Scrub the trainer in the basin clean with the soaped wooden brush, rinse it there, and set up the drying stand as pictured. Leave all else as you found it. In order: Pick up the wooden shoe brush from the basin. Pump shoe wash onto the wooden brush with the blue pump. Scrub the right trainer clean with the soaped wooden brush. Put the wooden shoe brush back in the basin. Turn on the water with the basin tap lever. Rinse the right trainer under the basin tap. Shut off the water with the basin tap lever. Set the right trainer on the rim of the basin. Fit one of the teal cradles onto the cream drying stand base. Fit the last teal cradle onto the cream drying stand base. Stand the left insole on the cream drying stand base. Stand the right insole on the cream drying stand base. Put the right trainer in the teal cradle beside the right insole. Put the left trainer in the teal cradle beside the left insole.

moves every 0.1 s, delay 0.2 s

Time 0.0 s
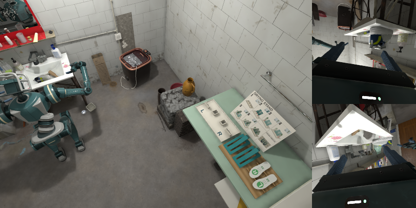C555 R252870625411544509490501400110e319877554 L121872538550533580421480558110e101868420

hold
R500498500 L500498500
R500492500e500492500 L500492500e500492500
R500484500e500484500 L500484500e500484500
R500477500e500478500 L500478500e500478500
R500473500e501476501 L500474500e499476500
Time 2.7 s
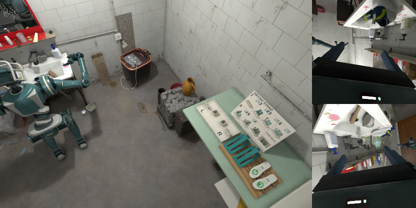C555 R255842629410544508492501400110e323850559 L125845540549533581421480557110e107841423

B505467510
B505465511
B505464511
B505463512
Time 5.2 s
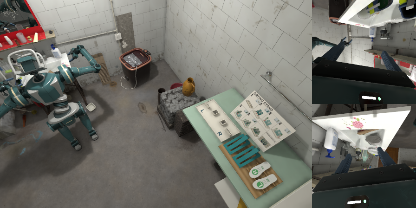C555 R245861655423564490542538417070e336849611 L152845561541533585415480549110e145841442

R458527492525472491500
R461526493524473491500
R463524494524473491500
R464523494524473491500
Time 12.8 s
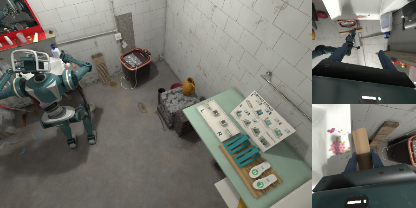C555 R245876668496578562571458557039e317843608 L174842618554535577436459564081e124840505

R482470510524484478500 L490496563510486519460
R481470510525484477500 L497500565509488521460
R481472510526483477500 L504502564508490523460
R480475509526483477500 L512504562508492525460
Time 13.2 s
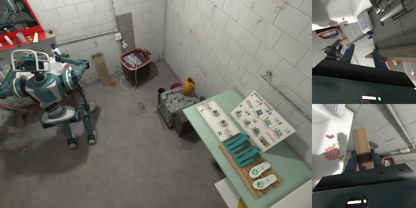C555 R238865672499557582544426551039e313838611 L169840640533534588438438547050e128848522

R479478508525483476500 L519503560509494526464
R478481508525483477500e493486504 L525501557510496528500
R478484507525483477500e495487503 L530498555511497529500
R478488506525483477500e496491502 L535494553512498531500
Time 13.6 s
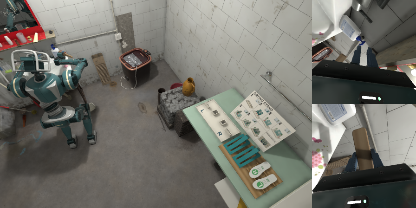C555 R230855676490524597504403524039e310833612 L175842666512531594460415533014e141855547

R477492506525483477500e493492502 L535492546511499529500
R476497505525483477500 L522495527507499518500
R476500504525483476500 L508498509
R476503503526483476500 L501500500501500501500
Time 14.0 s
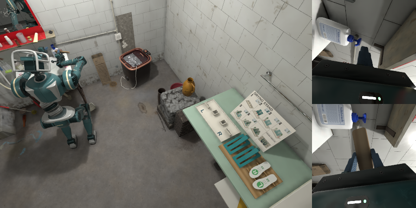C555 R220851678469494595470406484039e307828613 L188840686500519598497402519000e158853566

R476505503525483477500
R476507502525483477500e486495499
R476506502525483477500
R477507501525483477500e484503498
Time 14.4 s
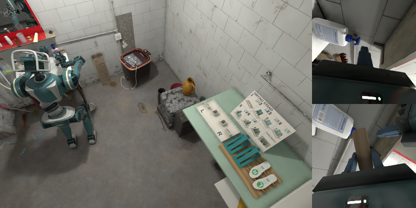C555 R209853680438475575451439439039e301826613 L189840687499517598500402517000e160853567

R480508501522485479500e488509497
R488507500513491487500e493506497
R495502500505497495500e496503499 L500499500
hold
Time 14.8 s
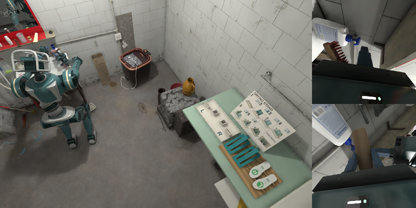C555 R201856680419475553453473416039e296828613 L189840687499518598500402518000e160853567

hold
R501500501 L500501503
R501501507 L501502514
R502503514 L502503527
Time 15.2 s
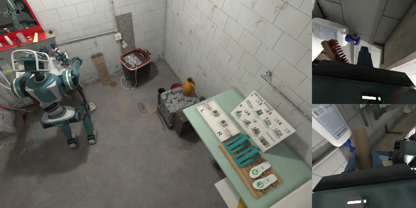C555 R200856680418476552454476415039e295829612 L189840687499517598500402517000e160853567

R502504519e486515494 L503504533e520483521
R502504518500500501500 L503505533e522482521
R502503511 L502506528e521484518
L502508523e520487514
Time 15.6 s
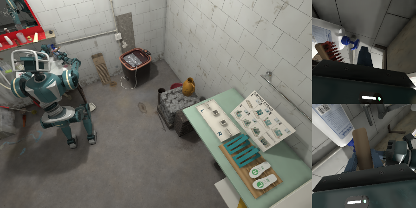C555 R201857687418476551454475415039e290834610 L189841700499517598500402517000e168847575

L501509516e516491510
L501511511500499501500e513495506
L500513505
L500514502500500500500
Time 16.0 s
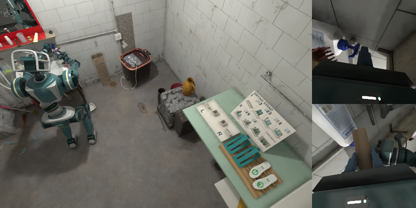C555 R201858688418475551454475415039e289834609 L190845707499518598500402518000e174843579

L500518500
L500519500
L500517500
hold
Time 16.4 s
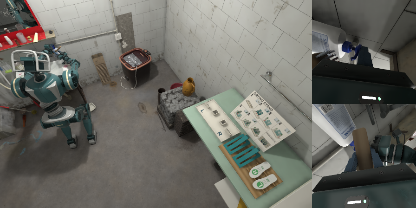C555 R201857688418475551454475415039e289834610 L190848708499515599500401515000e177845580

hold
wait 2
R499502502
hold
hold
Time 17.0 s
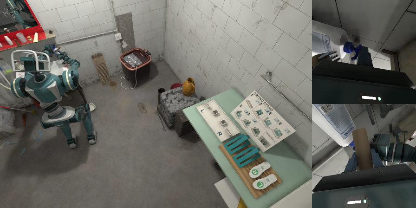C555 R201857688418475551454475415039e289835610 L190849708499515599500401515000e178845580

hold
L500498499
R501502499 L499485495
R503501488498501500500 L500480482
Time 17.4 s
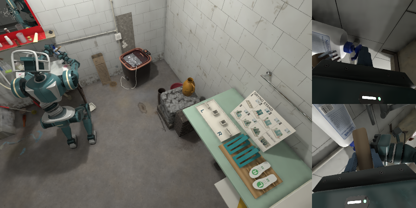C555 R201857688418475551454475415039e288835609 L190849708498515599500401515000e177845580

R506500477496502501500 L501480469e470511483
R512496479489505505500 L502485458498501500500e466515477
R519497489480508509500 L503494453496502500534e467515475
R524498498473510511500 L506509452491504499500e469513475
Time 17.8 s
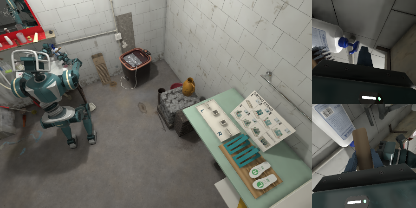C555 R202858683419476554453472416039e296832612 L190841701498517599500401517000e170847576

R527498501470512512500e531492502 L510523453487506499500e472508476
R527499502469512513500e526488501 L514537454483509499500e475506477
R527499502469513513500 L516546454480511499500e478504479
R527501502468513513500 L516550454478511499500e481504481
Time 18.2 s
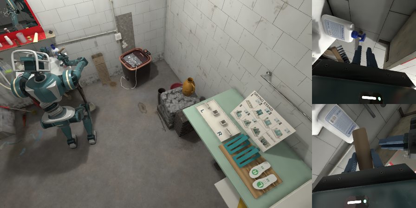C555 R213857681433491573448435445039e314828613 L194846679505531595501405531025e155853563

R527500501468513513500 L516550453478511499500e484503483
R527501499468513512500 L516551452478511499500e487503484
R527501499468513512500 L516548454479511499500e490503486
R527502499468513513500 L511532469486508500500e494502491
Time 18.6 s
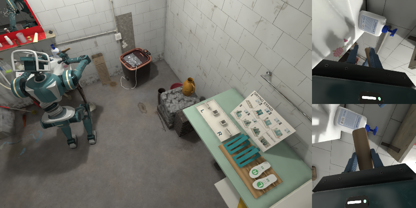C555 R225857681447517583457410491039e322820613 L200866660519557580506418557034e148854556

R527502498468513513500 L504513487
R526501497468513513500
R525501496467513512500 L500500500499500500500
R526501496467513512500 L500500500
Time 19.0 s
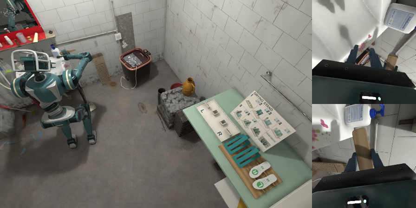C555 R236857681457546577476411540039e329811612 L204877650526569568511428569034e146855553

R525500495468513513500
R524499494468513513500
R524499494468513513500
R523498493468513513500
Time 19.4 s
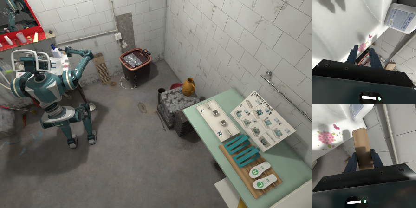C555 R247857679460571557501438578039e334805610 L204877650526569567511429569034e146855554

R523498493467512513500
R522497493467512513500e504506498
R523496493468513513500e502506500
R522495493469513512500e501507499
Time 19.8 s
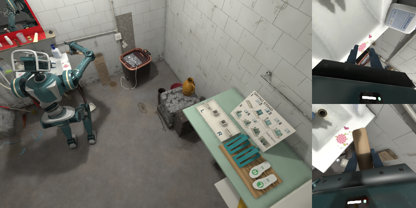C555 R257856677453584528525482595039e337808609 L204877650526569567511429569034e146855554

R521495494470512512500e497509502
R513497496480508508500e496506503
R505499498492503503500e498501501
hold
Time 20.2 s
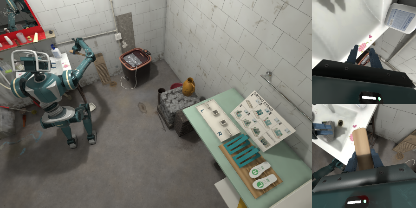C555 R266854674442581500541529586039e337810609 L204877650526569567511429569034e146854553

R500500501500500500500
hold
hold
hold
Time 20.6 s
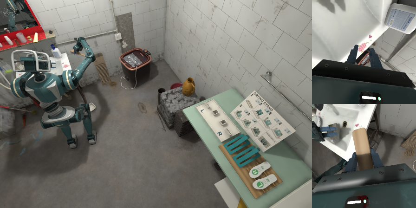C555 R267854674441581498542532585039e336811609 L204877650526569567511429569034e146855554

hold
R500499499
hold
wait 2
B500500503
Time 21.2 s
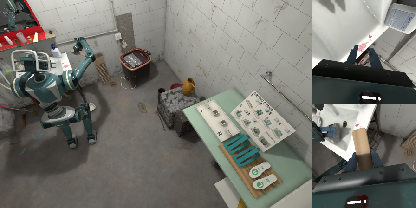C555 R266854674441581498542532585039e336810609 L204877650526569567511429569034e146855554

B500500514
B500500529
B500500545
B500500557
B500500566
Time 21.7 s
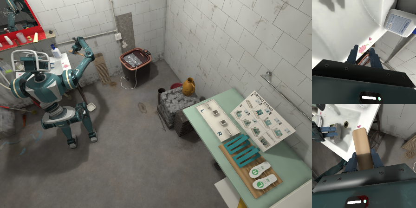C555 R257854674441581495537532587039e329810615 L196877647522569569508429570034e143855545

B500500571
B500500572
B500500567
R501499500 B500500559
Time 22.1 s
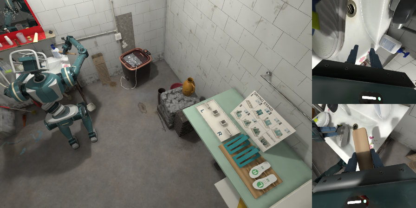C555 R230854672443581485522532592039e313810625 L174877635510569571496429570034e140855528

R501499500 B500500547
B500500533
B500500516
hold
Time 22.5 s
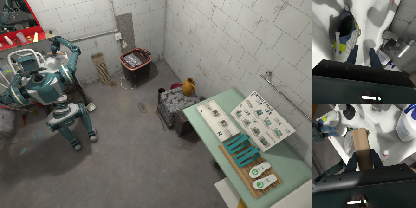C555 R200854665447581475504532595039e289810634 L153877617497569572483429568034e139855505

hold
hold
hold
L499518505503500500500
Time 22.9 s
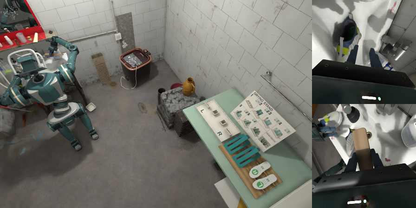C555 R198854664447581474502532595039e289810634 L151877616496569572482429568034e139855504

L498537509506499501500
L497545511507499501500
L498539513507499501500
L498533516505500501500
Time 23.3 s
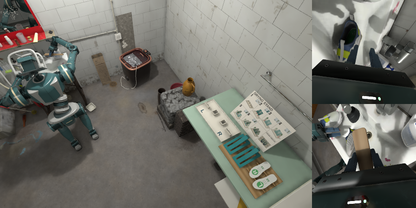C555 R198854664447581474502532595039e289810634 L151884618495566575482426565034e141859504

L499528518503500500500e511508513
L498521520e509503517
L498516519501500500466e509501518
L499509513e506500512
